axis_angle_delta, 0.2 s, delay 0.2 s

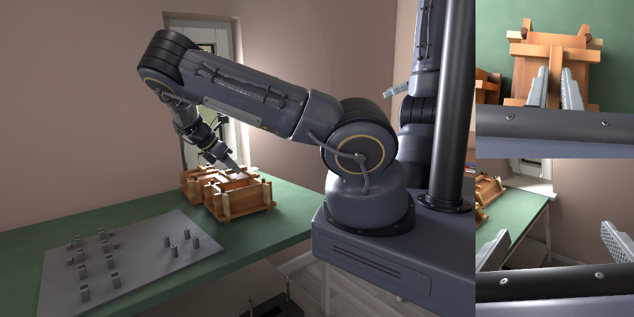R 233 -409 344, 91 21 -36, 25 -96 8, 110. L 498 114 141, -17 -60 -78, -97 26 1, 14. Base. Camera -144 626 376, 75 -61 -24, -64 -76 -8

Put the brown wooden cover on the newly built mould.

right position: 0.0 0.0 0.0; rotation: -0.31 -0.93 0.19 0.1
left position: 0.0 0.0 -0.7; rotation: -0.27 -0.62 0.74 0.3; gripper: 0.0
base: 0.0 0.0 0.0
